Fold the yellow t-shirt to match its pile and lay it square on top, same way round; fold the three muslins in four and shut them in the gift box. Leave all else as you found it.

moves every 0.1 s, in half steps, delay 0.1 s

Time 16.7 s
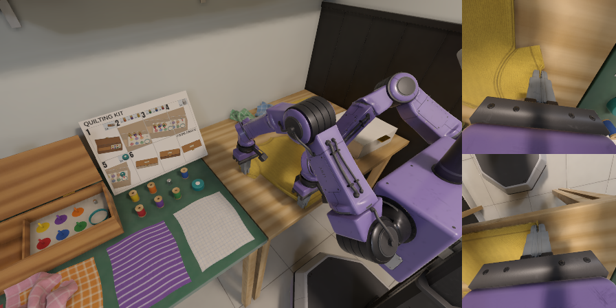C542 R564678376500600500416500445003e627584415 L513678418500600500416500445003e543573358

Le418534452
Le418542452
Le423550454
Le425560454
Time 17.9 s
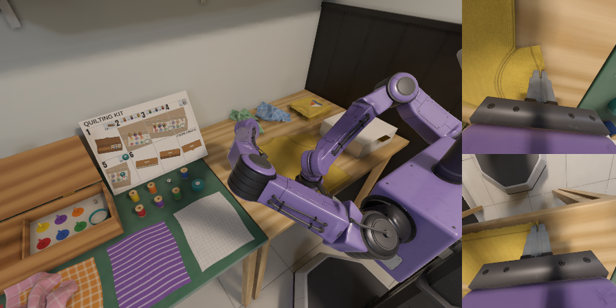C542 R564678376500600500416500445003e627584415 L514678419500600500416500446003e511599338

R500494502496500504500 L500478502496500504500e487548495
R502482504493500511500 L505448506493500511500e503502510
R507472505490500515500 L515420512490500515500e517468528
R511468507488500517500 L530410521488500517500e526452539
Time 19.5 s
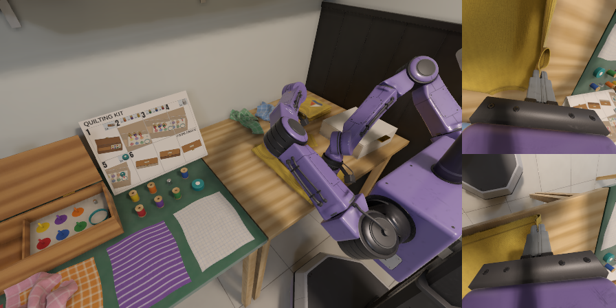C542 R573669382470594481422465449003e652579434 L545655439470593480422464449003e538593370

R517518512488500517500 L561562540488502517500e587558561
R515520508488500517500 L550570533490502517500e581568558
R511522507488500517500 L539578524490502517500e569574545
R508522503488500517500 L526580515490500517500
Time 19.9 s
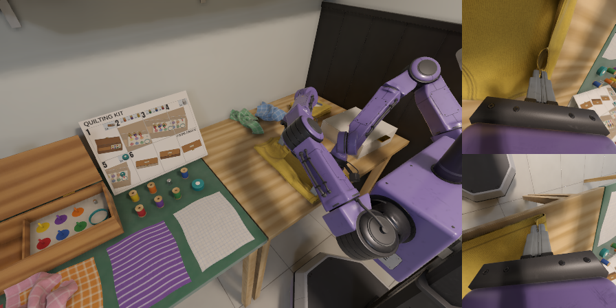C542 R577672385461588474426453452003e660583440 L556665447460588474426452452003e555604383

R504516502491500513500 L515562508493500513500
R502510500
L502512502
hold
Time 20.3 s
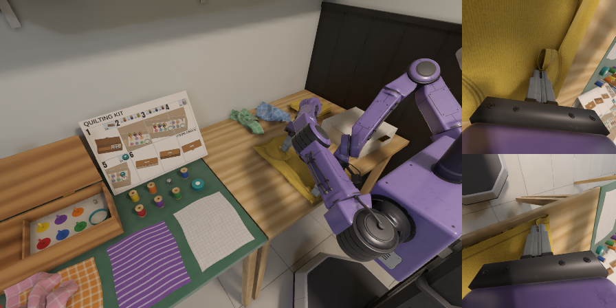C542 R578674385455584470430446454003e661584442 L559674448455584470430446454003e561610386

R500500500
hold
R504500504 L506500503
R511500507 L517500508502500496500
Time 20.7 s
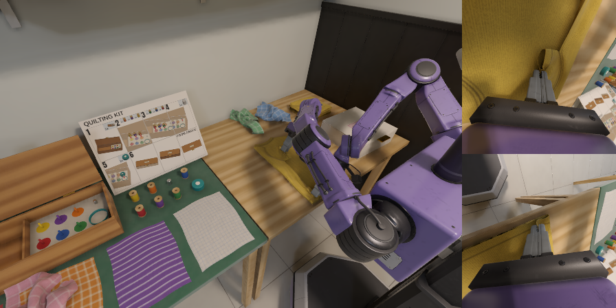C542 R578675385455584470430446454003e661584442 L559675448455584471430446454003e561611386

R517500510 L528500513503500494500
R522500514 L534500518505500491500
R519500512 L532500517507500491500
R513500509 L521502512
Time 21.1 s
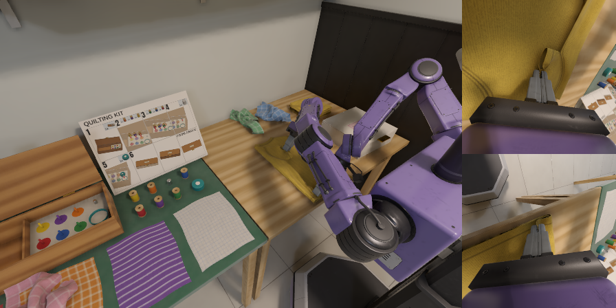C542 R580675386455584470430446454003e664584442 L562675450457586472428448453003e563612386

hold
hold
L500500500
hold
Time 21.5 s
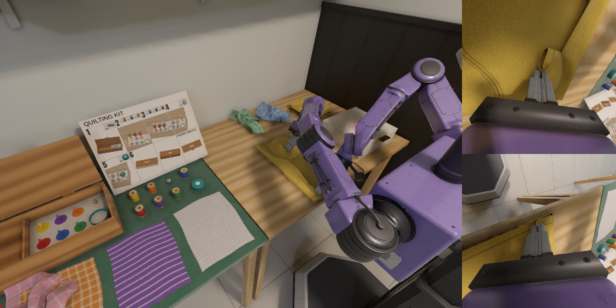C542 R581675387455584470430446454003e666584443 L565675451459587474427452452003e564612386

R500498500500500500515 L500500500500500500515
L500498500
hold
R502498500 L502498502
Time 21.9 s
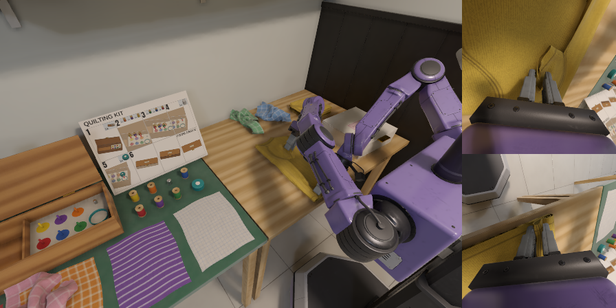C542 R581675387455584470430446454018e666584443 L565675451459588474427452452018e564612386

R504498502 L504498504
R515500508502500498500 L513498509502500496500
R524500516503500494500e525502505 L522500516505500491500
R535500522507500489500e531500505 L532500521509500487500
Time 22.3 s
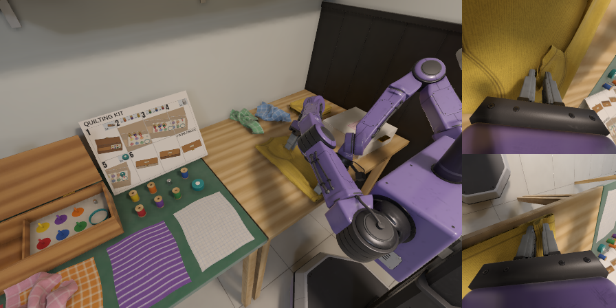C542 R582674388455584470430446454018e667584443 L566674452460588474426452452018e565612387

R539496524509500487500e530496501 L539496524510500485500
R539478526514500480500e525480489 L541478524514500478500
R537458524519500472500e518464478 L536458518517500474500
R535430524522500465500e514450466 L525430503521500468500
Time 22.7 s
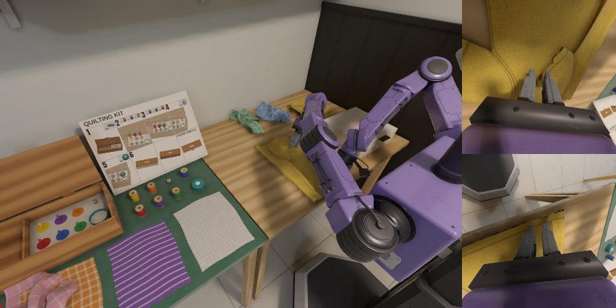C542 R589672393463590476425456451018e672582442 L572672456470593480422464449018e566611387

R534408520524500461500e514444458 L513408487522500465500e399424458
R536394520524500461500e513440452 L495394468522500463500e377418441
R536392520524498463500e511442451 L483390454522500465500e374424427
R530418515519498472500e506456459 L482416460515500474500
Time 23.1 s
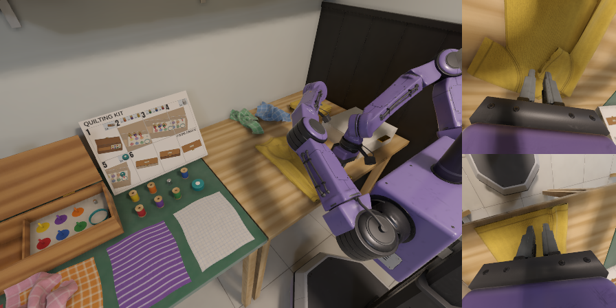C542 R594659396480597487419476447018e674575438 L573660454485598491418483446018e555602382

R517450508 L487448471
L495480488503500494500
hold
hold
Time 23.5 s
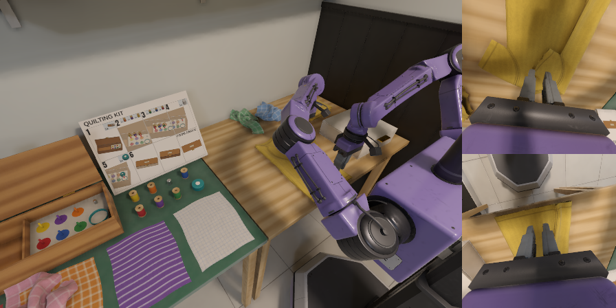C542 R597651397489599493417487445018e676570433 L571651450494600496416493446018e543595374

hold
R524492520500500498517 L486496463500500500516
R551486541 L474496430
R571480559502502498500e594518514 L468494405e418474426
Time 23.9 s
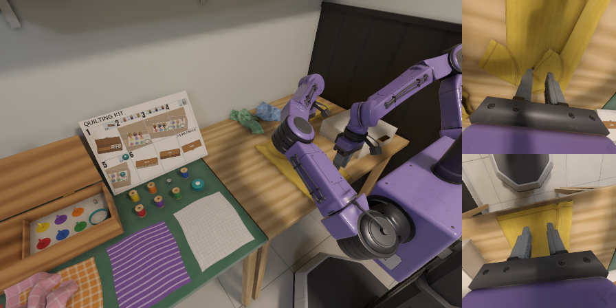C542 R598651399490599493417488445035e676570433 L570651448494600497417493445034e542595374

R575480562502500498500e598526514 L469496397500500498500
R571482565504500496500e592530512 L473496398
R566486567 L478498404
R558490568 L486500411500500498500
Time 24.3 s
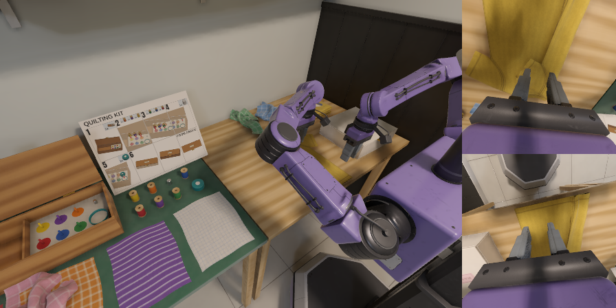C542 R609648408491599494417489445035e691573435 L566650433495600498416494445034e529591362

R552492569502500496500 L493502416
R545494568 L500502422500500498500
R539496568504500496500 L504504427e471496451
R532500569504500496500 L511506434
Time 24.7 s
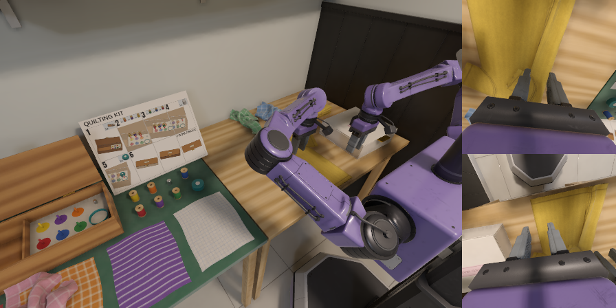C542 R617646419492600494417490445035e702578436 L564650420496600498416495445034e522589351

R526502570 L518508442500500498500
R520506570504500496500e519526510 L525510447
R513510569 L531512452500500498500
R505512570 L538512460
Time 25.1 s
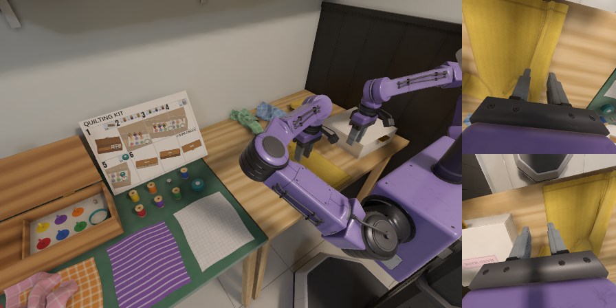C542 R621647430494600496417493445035e708582436 L567652410496600499416496445034e519588345

R499516570502500496500 L545514465500500498500e502498502
R492518571 L551516472500500498500
R487520570504500496500 L558518478
R479522571 L565520483500500498500
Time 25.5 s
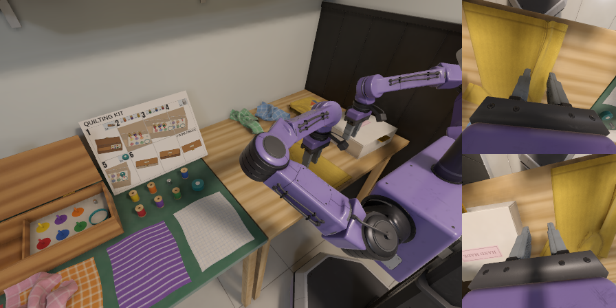C542 R621649442496600496417495445035e706586439 L575654405497600499416497445034e519587345

R473526569 L569520489
R465528570e456512523 L576522494502500498500e531496545
R461532571502500498500e448514526 L583522501e538498552
R453536571504500498500e440514526 L589524509502500496500e545502562
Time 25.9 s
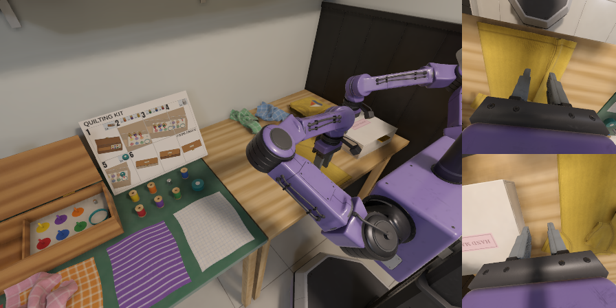C542 R617653452497600497416496445035e702586441 L585657403497600499416497445034e523586350

R447538572e432514525 L596526514e556500568
R439540571504500498500e424516524 L603528519e566502571
R433544571e416522523 L609530523e576506574
R427546572e408528522 L616532530502500498500e589510577
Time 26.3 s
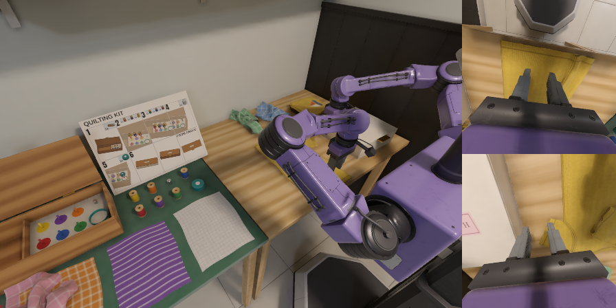C542 R609659463499600499416499445035e692588446 L600661405499600499416498445034e531586360

R425546568502500500500e407532518 L616532534e590514573
R443534548 L587524527
R465520526502500500500 L552514515
L521504506502500498500
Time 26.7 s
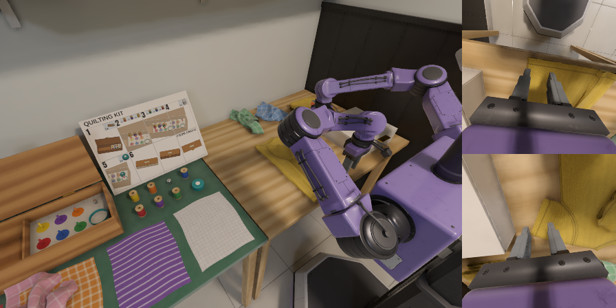C542 R598666473500600499416500445035e677593449 L616666410499600499416499445034e545588371

R494500501
L500500500
hold
R502510502 L502510502
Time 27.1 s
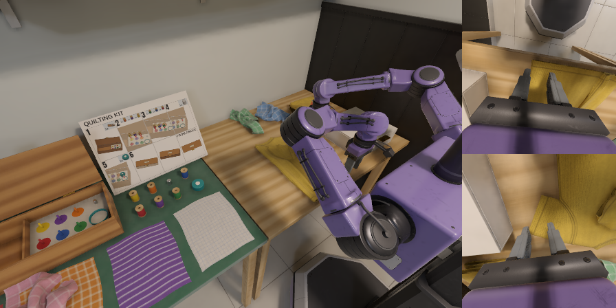C542 R597666474500600500416500445035e675593449 L618666410500600500416500445034e547588373

R504528504 L506528503
R507546505 L509546505
R507560509 L511560507e512530523
R507558507 L509556505e510530521
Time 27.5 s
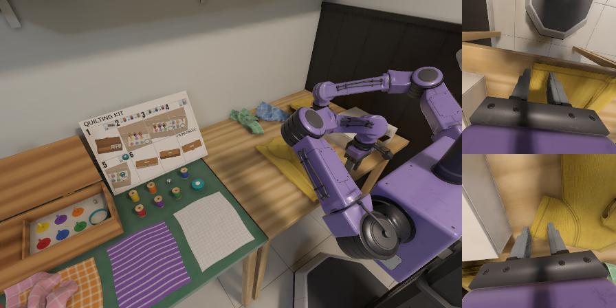C542 R598670474500600500416500445035e675594449 L619671411500600500416500445034e548589374

R505546506 L506546503
R502530502 L504530500
R500516500 L502516500
hold
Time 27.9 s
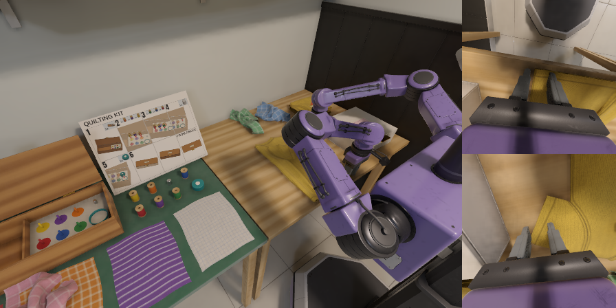C542 R599677475500600500416500445035e675597450 L620678412500600500416500445034e549593377

hold
hold
R496504496500500500494 L496506496500500500494
R491504495 L491506495
R489504491500500500494e492506501 L487506493500500498494
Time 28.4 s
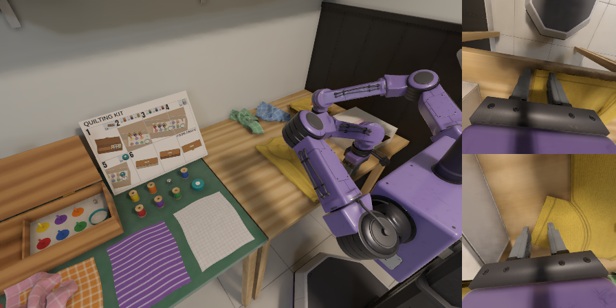C542 R598678475500600500416500445029e674597450 L620678411499600500416500445028e549593377

R487504491 L487506491
R489504493500500500494 L489506493500500500494
L491506495500500500500
R498504498500500500494 L496506498500500500494
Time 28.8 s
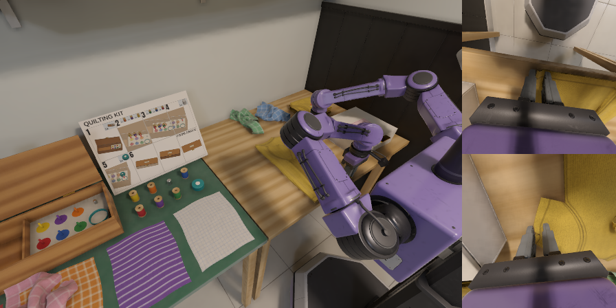C542 R597678474500600500416500445018e674598450 L618678410500600500416500445016e548593376

hold
R500504500498500500496 L498506500500500500497
hold
R500506500498500498497 L498506500500500500497
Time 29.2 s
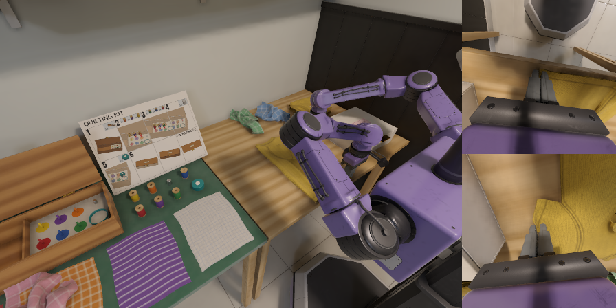C542 R597677474500600501416500445007e674598450 L618678410500600500416500445005e547593376

hold
hold
hold
R500504500500500500497
